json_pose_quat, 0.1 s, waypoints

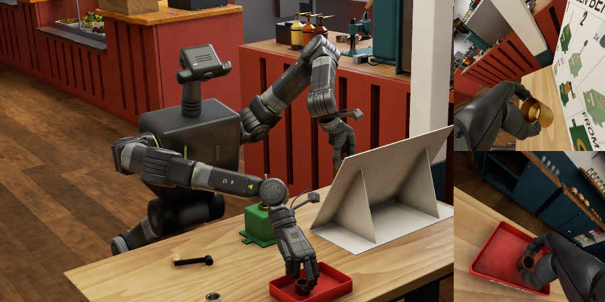R 725 -104 874, 0 0 -100, 99 -14 0, 31, tips 15 24 124, 23 69 125, 6 70 125, -10 43 56, -22 41 51. L 432 288 1013, 0 0 -100, 37 -93 0, 52, tips 16 -13 125, 23 -80 126, 6 -80 125, -10 -43 56, -22 -42 51. Base. Camera 1904 -1037 1736, -80 50 -33, 55 84 -6
{"right": {"position": [0.725, -0.104, 0.874], "rotation": [0.001, 0.757, 0.654, -0.002], "gripper": 0.031, "thumb": [0.015, 0.024, 0.124], "index": [0.023, 0.069, 0.125], "middle": [0.006, 0.070, 0.125], "ring": [-0.010, 0.043, 0.056], "little": [-0.022, 0.041, 0.051]}, "left": {"position": [0.432, 0.288, 1.013], "rotation": [0.002, 0.982, 0.188, -0.002], "gripper": 0.052, "thumb": [0.016, -0.013, 0.125], "index": [0.023, -0.080, 0.126], "middle": [0.006, -0.080, 0.125], "ring": [-0.010, -0.043, 0.056], "little": [-0.022, -0.042, 0.051]}, "base": [0.000, 0.000, 0.000]}

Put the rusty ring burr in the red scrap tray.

{"right": {"rotation": [0.002, 0.757, 0.654, -0.001], "gripper": 0.033, "thumb": [0.014, 0.023, 0.124], "index": [0.023, 0.071, 0.125], "middle": [0.006, 0.071, 0.125], "ring": [-0.010, 0.044, 0.056], "little": [-0.021, 0.041, 0.051]}, "left": {"rotation": [0.000, 0.983, 0.186, -0.001], "gripper": 0.038, "thumb": [0.016, -0.031, 0.122], "index": [0.022, -0.071, 0.125], "middle": [0.006, -0.072, 0.124], "ring": [-0.010, -0.042, 0.056], "little": [-0.021, -0.041, 0.052]}, "base": [-0.001, 0.000, 0.000]}
